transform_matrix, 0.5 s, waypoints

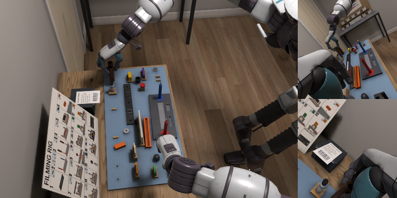R 874 -237 128, 5 1 -100, 98 17 5, 21, tips 22 36 153, 34 77 155, 9 78 154. L 688 287 188, 5 -21 -98, -21 95 -22, 27, tips 22 -34 153, 34 -81 155, 9 -82 155. Base. Camera 828 760 1167, -9 -60 -79, -99 13 1
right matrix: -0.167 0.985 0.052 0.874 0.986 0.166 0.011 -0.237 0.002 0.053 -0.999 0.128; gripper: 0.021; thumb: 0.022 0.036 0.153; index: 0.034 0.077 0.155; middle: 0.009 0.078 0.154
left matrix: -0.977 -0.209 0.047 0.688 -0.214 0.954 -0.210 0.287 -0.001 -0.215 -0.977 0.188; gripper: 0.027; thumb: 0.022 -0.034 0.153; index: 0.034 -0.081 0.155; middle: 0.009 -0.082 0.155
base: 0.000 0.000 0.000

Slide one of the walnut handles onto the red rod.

right matrix: -0.167 0.984 0.056 0.823 0.986 0.167 0.006 -0.161 -0.004 0.056 -0.998 0.197; gripper: 0.007; thumb: 0.023 0.047 0.150; index: 0.033 0.071 0.153; middle: 0.009 0.072 0.152
left matrix: -0.976 -0.211 0.051 0.688 -0.217 0.955 -0.204 0.287 -0.005 -0.211 -0.978 0.187
